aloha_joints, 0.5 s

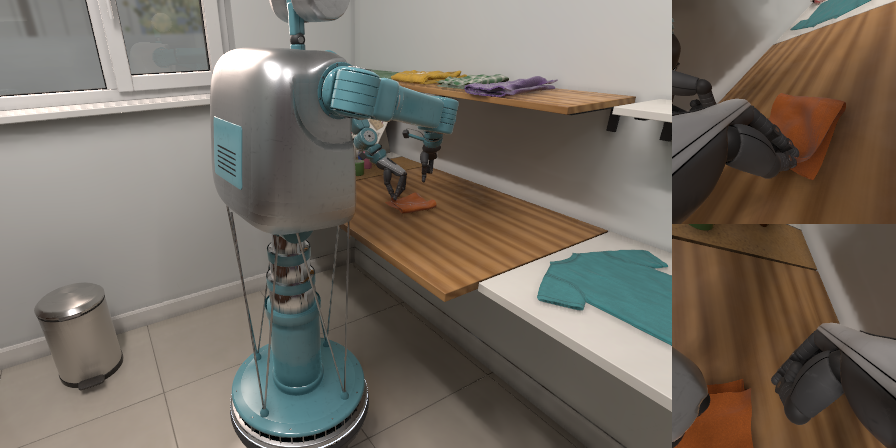R joints 81 0 -93 49 76 -57 19, 573 26 846, -25 -12 -96, 79 55 -27, 0, tips 21 44 81, 17 48 124, 6 44 74. L joints 103 17 -147 99 160 14 -37, 448 41 805, -14 -18 -97, -70 71 -3, 0, tips 13 -42 124, 22 -49 125, 5 -42 122. Torso joints 311. Base. Camera -500 -982 1328, 51 75 -41, 82 -57 -2
[1.800, 0.293, -2.560, 1.734, 2.786, 0.236, -0.643, 0.00, 0.013, -0.042, 0.124, 0.022, -0.049, 0.125, 0.005, -0.042, 0.122, 1.420, -0.001, -1.623, 0.853, 1.322, -0.989, 0.324, 0.00, 0.021, 0.044, 0.081, 0.017, 0.048, 0.124, 0.006, 0.044, 0.074, 0.311, 0.000, 0.000, 0.000]

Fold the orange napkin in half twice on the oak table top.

[1.857, 0.285, -2.560, 1.770, 2.846, 0.210, -0.758, 0.00, 0.020, -0.079, 0.104, 0.017, -0.023, 0.110, 0.005, -0.035, 0.118, 1.416, -0.003, -1.623, 0.847, 1.323, -0.987, 0.320, 0.00, 0.021, 0.044, 0.081, 0.017, 0.048, 0.125, 0.006, 0.044, 0.074, 0.312, 0.000, 0.000, 0.000]
